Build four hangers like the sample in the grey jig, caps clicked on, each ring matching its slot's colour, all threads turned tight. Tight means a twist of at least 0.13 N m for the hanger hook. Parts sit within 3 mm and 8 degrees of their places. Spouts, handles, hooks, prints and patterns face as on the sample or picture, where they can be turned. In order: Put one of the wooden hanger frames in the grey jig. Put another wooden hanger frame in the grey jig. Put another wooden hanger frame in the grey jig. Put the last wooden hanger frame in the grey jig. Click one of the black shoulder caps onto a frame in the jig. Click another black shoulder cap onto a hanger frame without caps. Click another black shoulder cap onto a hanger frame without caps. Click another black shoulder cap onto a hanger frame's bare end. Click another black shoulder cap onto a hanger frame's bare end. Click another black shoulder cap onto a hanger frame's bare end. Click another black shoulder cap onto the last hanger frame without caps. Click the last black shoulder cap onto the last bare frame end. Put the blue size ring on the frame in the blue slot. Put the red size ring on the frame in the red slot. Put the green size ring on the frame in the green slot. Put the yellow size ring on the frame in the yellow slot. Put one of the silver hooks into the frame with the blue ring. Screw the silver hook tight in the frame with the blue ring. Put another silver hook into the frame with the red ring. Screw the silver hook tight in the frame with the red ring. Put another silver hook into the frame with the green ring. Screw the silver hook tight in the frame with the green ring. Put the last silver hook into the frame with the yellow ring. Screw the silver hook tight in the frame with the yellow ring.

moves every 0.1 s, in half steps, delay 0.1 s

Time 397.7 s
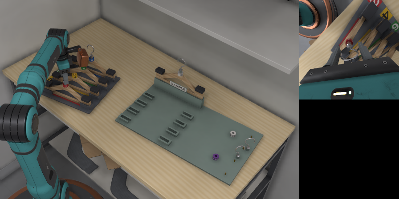C543 R403808606500600500454500589056

R501498499500360500500
R501498499500360500500
R499498499501362501500
R499498499501362501500
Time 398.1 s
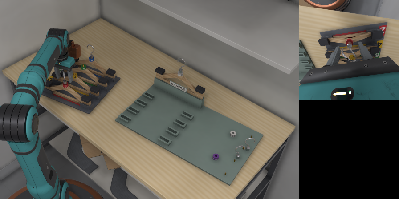C543 R403808606500600499404501530056

R500498497500362500500
R500498497500362500500
R500498497500362500500
R499498499500362500500
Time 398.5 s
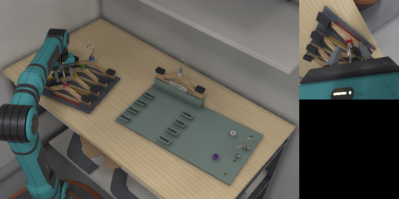C543 R403808606500600500412500453056

R499498499500360500500
R500498500500360500500
R501498499500362500500
R500498497500362500500
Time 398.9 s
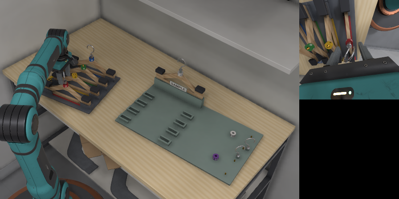C543 R403808606500600500471501404056

R500498497499362499500
R500498497499362499500
R499498499499362499500
R499498499499360501500
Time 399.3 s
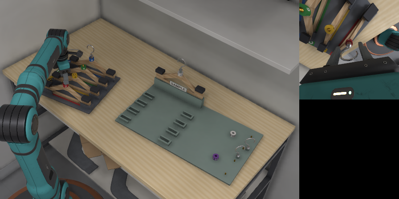C543 R403808606500600501548500412056

R499498499499368501500
R501498499500404500500
hold
hold
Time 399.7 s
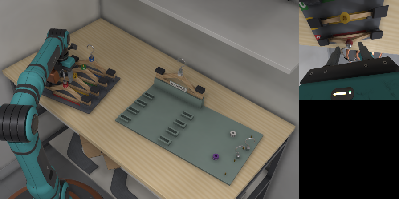C543 R403808606500600500594500467056

R499498499500496500460
R499498499500500500460
R499498499500500500460
hold
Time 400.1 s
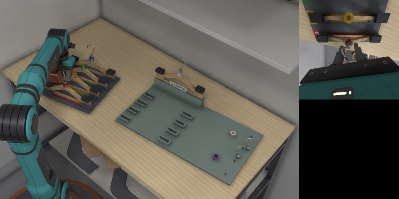C543 R403808606500600500597500475019

hold
hold
hold
hold
R500498497500544500500
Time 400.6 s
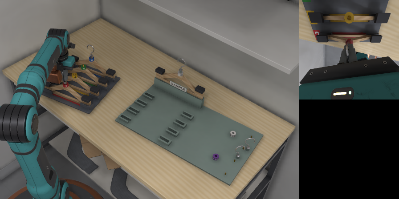C543 R403808606500600500597500475003

R500498497500588500500
R500500497500622500500
R500500497500634500500
R500500497500638500500
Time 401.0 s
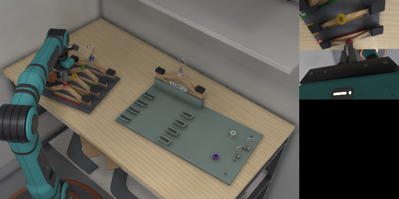C543 R403808606500600500581500441003

R500500497500638500500
R500500497500638500500
R502500496501638501500
R502500496501640501500
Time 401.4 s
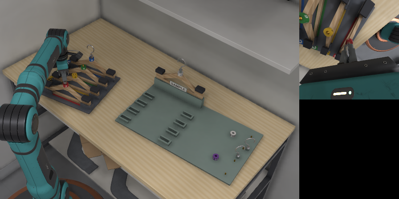C543 R403808606501600500516500401003

R502500496501640501500
R500500497500640500500
R500500497500638500500
R500500497500638500500
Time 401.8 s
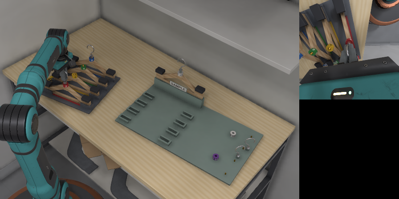C543 R403808606500600500440500420003

R502500496501640501500
R502500496501640501500
R502500496500640500500
R501500499500638500500
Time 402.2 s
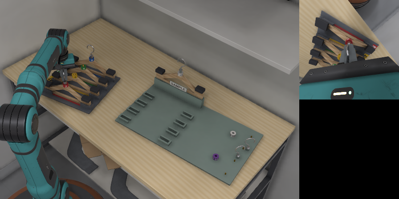C543 R403808606500600500401500486003

R501500499500638500500
R500500497500640500500
R500500497500640500500
R500500497500640500500
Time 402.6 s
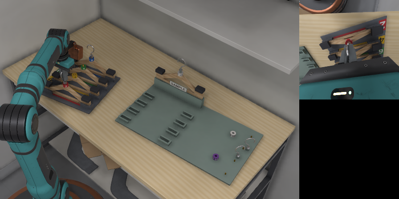C543 R403808606500600500420500560003

R500500497500638500500
R500500497500638500500
R500500497499638499500
R500500497499638499500
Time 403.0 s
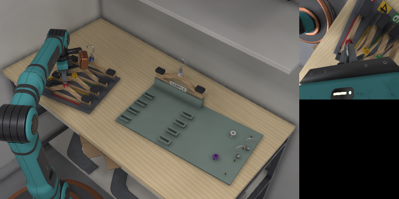C543 R403808606500600501487499599003

R500500497499638499500
R500500497499640499500
R500500497499640499500
R500500497497640500500
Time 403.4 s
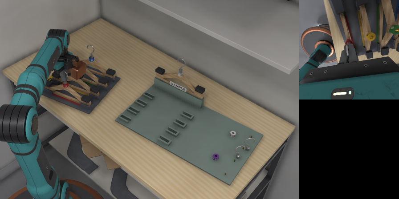C543 R403808606500600501561499579003

R500500497497632500540
R500500497497594500540
R500500497499552499540
R500498500500520500523
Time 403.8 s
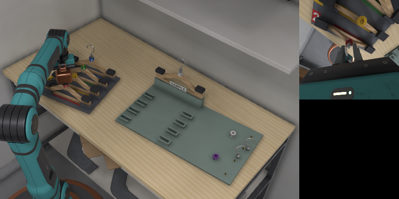C543 R403809605500600500598500518033

hold
hold
R500498497500492500500
R500496497500454500500
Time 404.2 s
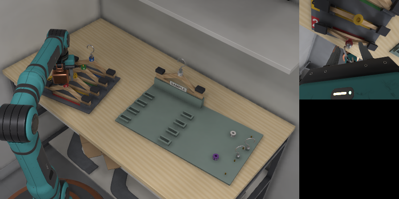C543 R403809606500600500600500509056

R500496497500412500500
R499496499500380500500
R499496499500366500500
R499496499500362500500
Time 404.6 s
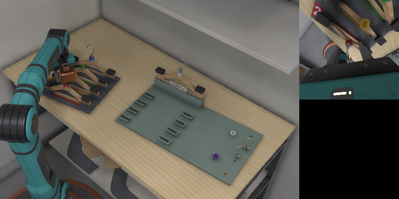C543 R403808606500600500589500546056

R500498497500360500500
R500498497501360499500
R500498497501360499500
R499498499501360499500
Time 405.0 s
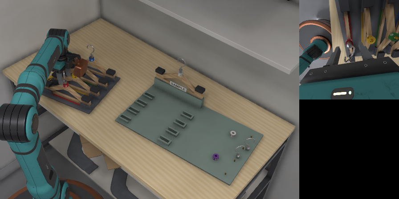C543 R403808606500600500530500595056

R499498499500360500500
R500498497500360500500
R500498497500360500500
R500498497500362500500
